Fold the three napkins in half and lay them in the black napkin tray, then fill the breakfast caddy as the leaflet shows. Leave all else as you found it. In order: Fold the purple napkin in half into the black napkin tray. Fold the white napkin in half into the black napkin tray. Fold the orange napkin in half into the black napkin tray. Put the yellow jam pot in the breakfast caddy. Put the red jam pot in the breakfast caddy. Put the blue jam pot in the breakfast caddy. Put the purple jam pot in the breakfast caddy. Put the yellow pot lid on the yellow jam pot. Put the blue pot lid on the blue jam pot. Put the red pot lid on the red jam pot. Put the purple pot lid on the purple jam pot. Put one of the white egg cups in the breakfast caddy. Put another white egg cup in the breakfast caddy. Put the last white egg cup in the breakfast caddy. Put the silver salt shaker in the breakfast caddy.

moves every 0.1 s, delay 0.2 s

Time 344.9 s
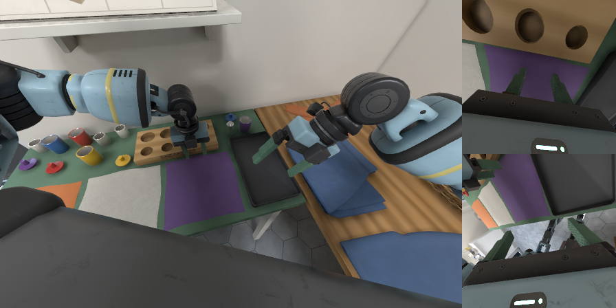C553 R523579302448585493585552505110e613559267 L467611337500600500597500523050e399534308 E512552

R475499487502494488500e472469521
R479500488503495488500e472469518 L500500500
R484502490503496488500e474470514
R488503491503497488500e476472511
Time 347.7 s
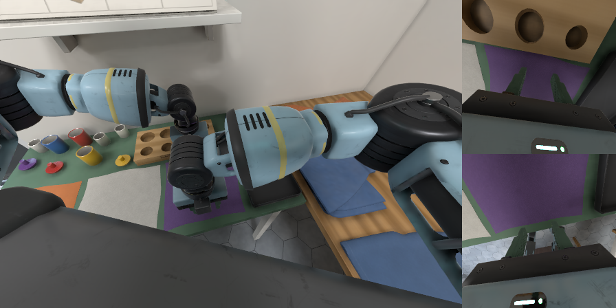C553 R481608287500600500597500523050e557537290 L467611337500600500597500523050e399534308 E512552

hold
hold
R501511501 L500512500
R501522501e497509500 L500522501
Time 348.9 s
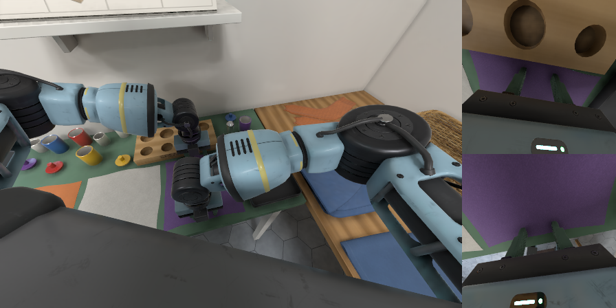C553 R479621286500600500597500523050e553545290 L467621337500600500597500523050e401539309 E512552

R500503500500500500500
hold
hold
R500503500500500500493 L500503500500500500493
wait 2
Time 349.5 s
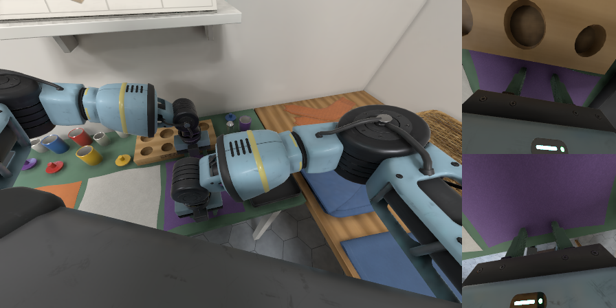C553 R479621287500600500597500523050e553545290 L467621337500600500597500523050e401540309 E512552

hold
R501503500499500500495 L499503499499500500495
hold
R500503500500500500500
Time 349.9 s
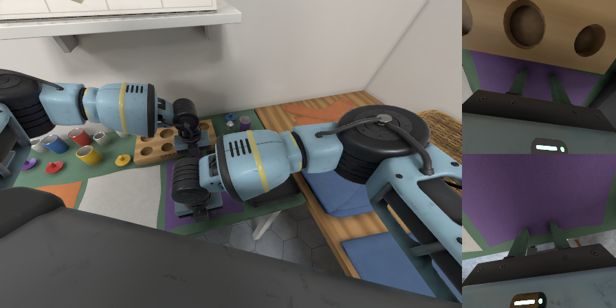C553 R479621287500600500597500523044e553545290 L467621337500600500597500523044e401540309 E512552

hold
R500503500500500500494 L500503500500500500495
hold
hold
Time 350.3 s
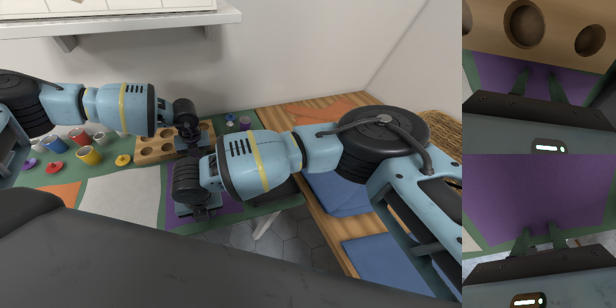C553 R479621287500600500597500523039e553545290 L467621337500600500597500523039e401540309 E512552

hold
R500503500500500500495 L499503500499500500494
hold
hold
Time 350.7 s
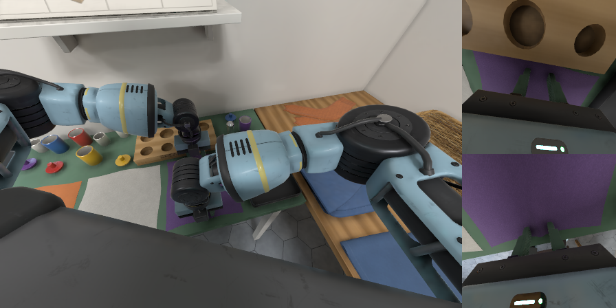C553 R479621287500600500597500523030e553545290 L467621337500600500597500523029e401540309 E512552

hold
R500503500499500500494 L499503499500500500494
hold
hold
hold
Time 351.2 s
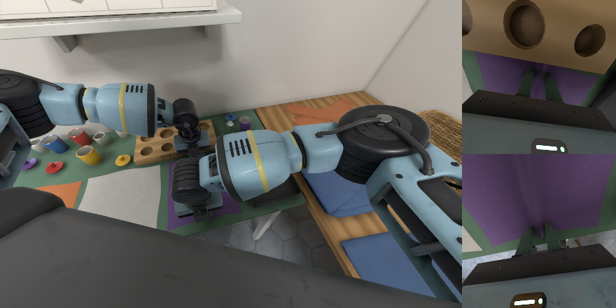C553 R479621287500600500597500523024e553545290 L467621337500600500597500523024e400540309 E512552

R500503500500500500494 L500503500499500500495
hold
hold
hold
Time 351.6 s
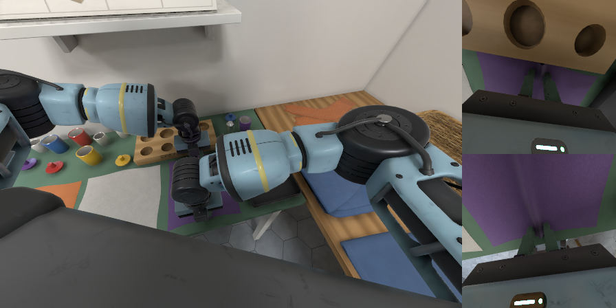C553 R479621287500600500597500523019e553545290 L467621337500600500597500523019e401540309 E512552

R500503500500500500494 L500503500500500500494
hold
hold
hold
R500503500500500500494 L499503500500500500493
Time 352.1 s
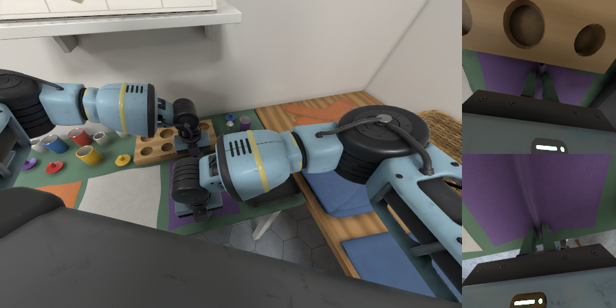C553 R479621287500600500597500523014e553545290 L467621337500600500597500523014e401540309 E512552

L499503500500500500493
L499503500499499500503
hold
hold
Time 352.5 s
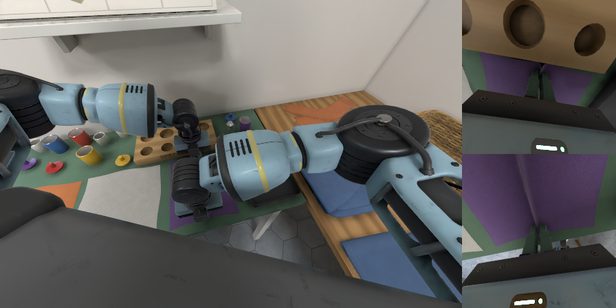C553 R479621287500600501597500523007e553545290 L467621337500600500597500523006e400540309 E512552

hold
R500500501 L500500501
hold
R500501500500500500503
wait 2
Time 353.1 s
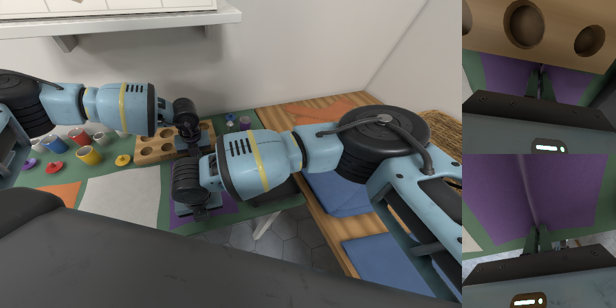C553 R479621287500600500597500523006e553544290 L467621337500600499597500523007e401540309 E512552

R500501500500500500495 L500501500500500500495
L500502500
hold
hold
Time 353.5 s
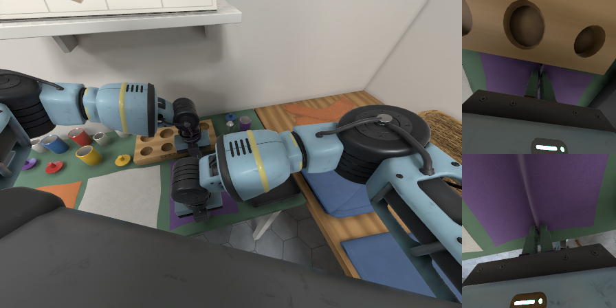C553 R479621287500600501597500523007e553545290 L467621337500600499597500523002e401540309 E512552

hold
L500501499
R500498500 L500498500
R500494500 L500494500
R500489500 L500489500
R500485500 L500485500
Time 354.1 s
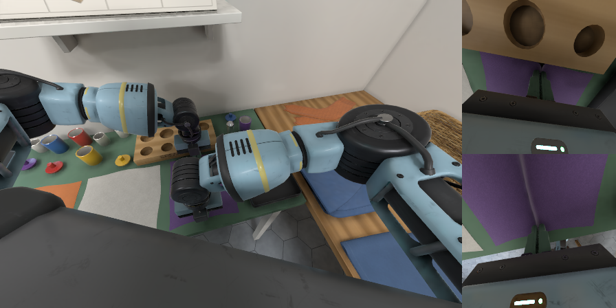C553 R479620287500600501597500523002e553544290 L467620337500600499597500523002e401539309 E512552

R500484500 L500483500
R500483500 L500483499
R500481499 L500482499
R500480499 L500480500
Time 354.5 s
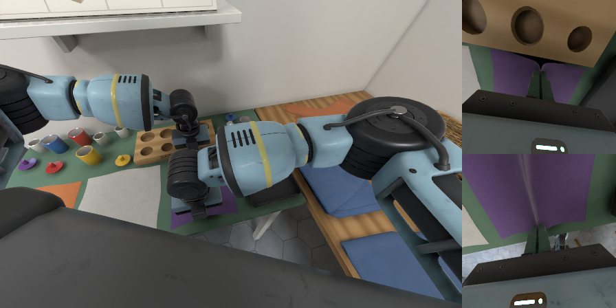C553 R479614287500600501597500523002e554541290 L467614337500600500597500523002e400537308 E512552

R501480499 L500480499
R500479498e502485499 L501479498
R500479498 L501480498
R501481498 L501481498
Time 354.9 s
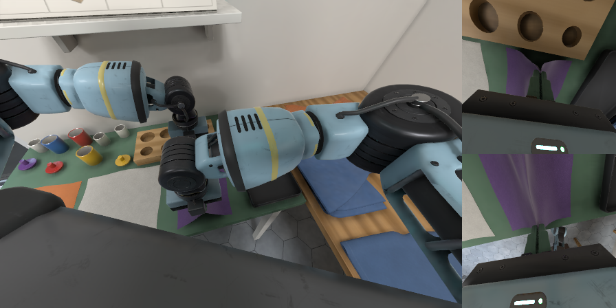C553 R479605286500600501597500523002e555537290 L467605337500600500597500523002e398533307 E512552

R501483498 L500482498
R500482498 L501482498
R501483497 L501483497
R501484496 L501484496e499490498
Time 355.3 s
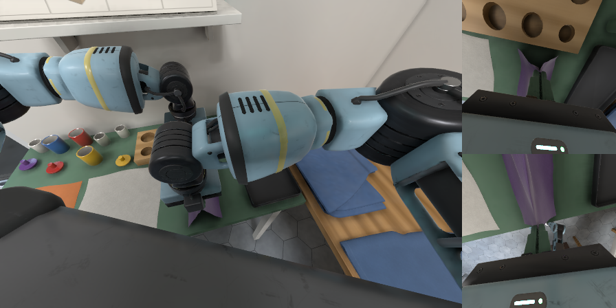C553 R479597285500600501597500523002e556532290 L467597336500600500597500523002e397530306 E512552

R501485495 L501485495e499489498
R502485495 L502485494
R502485495 L502485494
R501487494 L501487495
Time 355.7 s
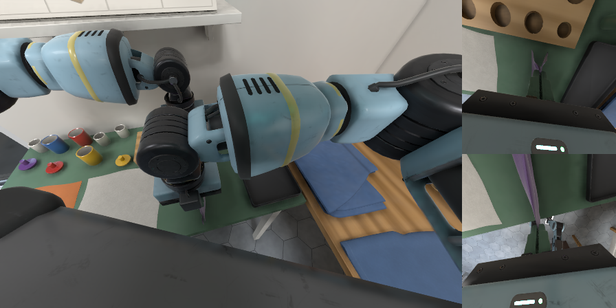C553 R480590283500600501597500523002e556528289 L468590334500600500597500523002e397525305 E512552

R500492496 L501492497
R500497499
hold
hold
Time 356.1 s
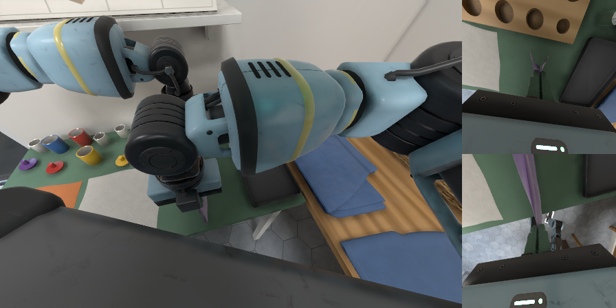C553 R480585281500600501597500523002e557525289 L468585332500600500597500523002e397523305 E512552

hold
hold
hold
hold
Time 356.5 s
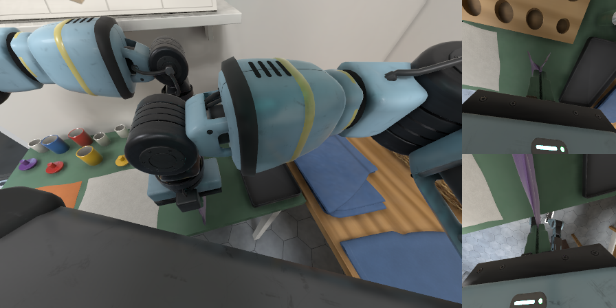C553 R480585281500600501597500523002e557525289 L468585332500600500597500523002e397523305 E512552

hold
hold
hold
hold
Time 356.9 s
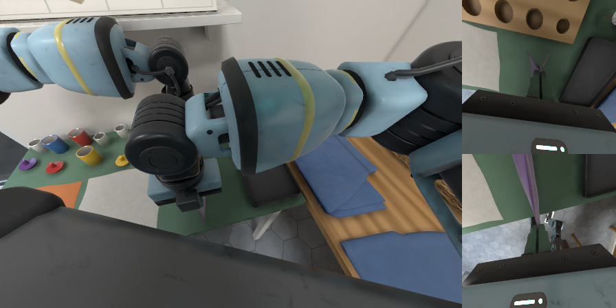C553 R480585281500600501597500523002e557525289 L468585332500600500597500523002e397523305 E512552

hold
R510501498501500497500 L509501498501500496500
R520502497501499494500 L518502496502499493500
R525502497501499492500e508490498 L521502496502499493500
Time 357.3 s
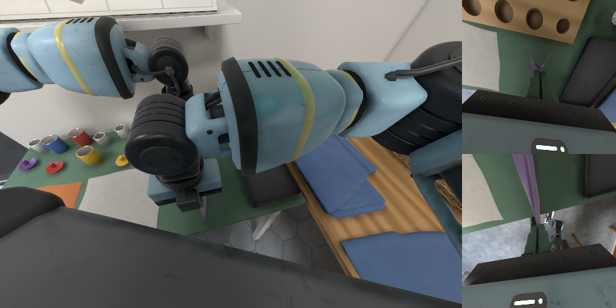C553 R481585281501600501597499523002e557525289 L469585332501600500597499523002e397523305 E512552

R526502498502499492500 L523502498502499492500
R526502499502499492500 L524502500502499492500
R526502501501499492500 L524502501502499492500e507501504
R526502503501499492500 L524502503503499492500
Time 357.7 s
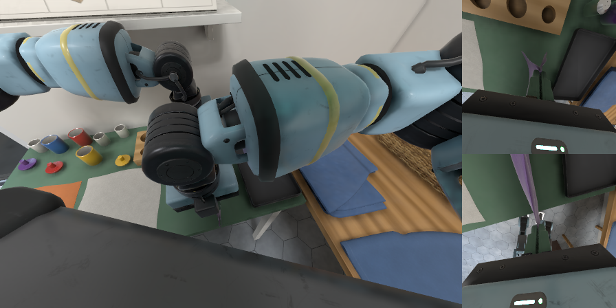C553 R492586280512599504596488524002e561521288 L478586330512599503596487525002e398525306 E512552

R527502505502498492500 L525502505503499492500
R528501507502499492500 L526502507502499492500
R529502509502500492500 L528502508502500493500
R532502511502500493500 L531501511502500493500
